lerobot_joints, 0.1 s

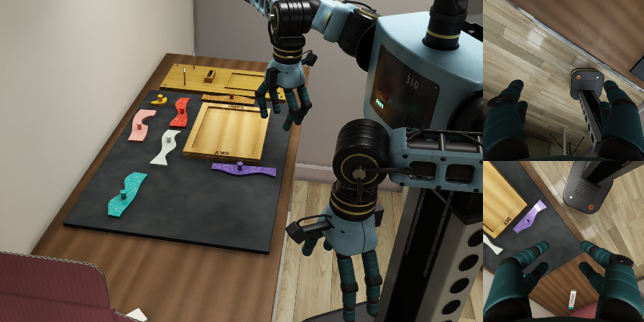R joints 109 55 -86 138 110 -94 -30, 308 -142 255, 3 2 -100, -40 92 1, 45, tips 19 -29 131, 19 32 131, -19 32 131, -19 -32 131. L joints -23 119 30 113 116 -84 124, 416 319 264, 0 0 -100, 0 -100 0, 112, tips 19 66 131, 19 -66 131, -19 -66 131, -19 66 131. Torso joints 741. Base. Camera 747 773 858, -29 -76 -58, -94 34 2
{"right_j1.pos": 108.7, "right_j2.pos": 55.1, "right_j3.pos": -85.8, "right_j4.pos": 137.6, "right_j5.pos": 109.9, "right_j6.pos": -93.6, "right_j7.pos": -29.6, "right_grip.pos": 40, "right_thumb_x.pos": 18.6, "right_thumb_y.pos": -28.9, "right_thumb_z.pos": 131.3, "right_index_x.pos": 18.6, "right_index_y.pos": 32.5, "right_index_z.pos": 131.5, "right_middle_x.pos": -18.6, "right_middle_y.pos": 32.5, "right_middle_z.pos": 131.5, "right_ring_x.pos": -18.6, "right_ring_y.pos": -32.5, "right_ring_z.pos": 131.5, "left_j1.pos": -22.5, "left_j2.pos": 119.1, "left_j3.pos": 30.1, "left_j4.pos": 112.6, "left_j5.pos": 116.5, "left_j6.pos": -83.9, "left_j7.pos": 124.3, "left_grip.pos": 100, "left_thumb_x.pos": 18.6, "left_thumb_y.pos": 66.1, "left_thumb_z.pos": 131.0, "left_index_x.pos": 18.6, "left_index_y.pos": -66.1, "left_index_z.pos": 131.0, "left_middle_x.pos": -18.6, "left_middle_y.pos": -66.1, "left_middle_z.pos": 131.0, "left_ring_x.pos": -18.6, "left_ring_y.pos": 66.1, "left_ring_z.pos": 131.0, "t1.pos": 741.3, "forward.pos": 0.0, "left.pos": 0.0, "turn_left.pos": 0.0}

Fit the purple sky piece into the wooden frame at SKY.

{"right_j1.pos": 102.6, "right_j2.pos": 63.8, "right_j3.pos": -90.2, "right_j4.pos": 140.4, "right_j5.pos": 100.0, "right_j6.pos": -90.5, "right_j7.pos": -47.6, "right_grip.pos": 31, "right_thumb_x.pos": 18.6, "right_thumb_y.pos": -23.8, "right_thumb_z.pos": 131.3, "right_index_x.pos": 18.6, "right_index_y.pos": 26.5, "right_index_z.pos": 131.5, "right_middle_x.pos": -18.6, "right_middle_y.pos": 26.5, "right_middle_z.pos": 131.5, "right_ring_x.pos": -18.6, "right_ring_y.pos": -26.5, "right_ring_z.pos": 131.5, "left_j1.pos": -22.6, "left_j2.pos": 119.1, "left_j3.pos": 30.1, "left_j4.pos": 112.6, "left_j5.pos": 116.4, "left_j6.pos": -83.9, "left_j7.pos": 124.4, "left_grip.pos": 100, "left_thumb_x.pos": 18.6, "left_thumb_y.pos": 66.1, "left_thumb_z.pos": 131.0, "left_index_x.pos": 18.6, "left_index_y.pos": -66.2, "left_index_z.pos": 131.0, "left_middle_x.pos": -18.6, "left_middle_y.pos": -66.1, "left_middle_z.pos": 131.0, "left_ring_x.pos": -18.6, "left_ring_y.pos": 66.1, "left_ring_z.pos": 131.0, "t1.pos": 741.8, "forward.pos": -0.1, "left.pos": -0.1, "turn_left.pos": 0.0}
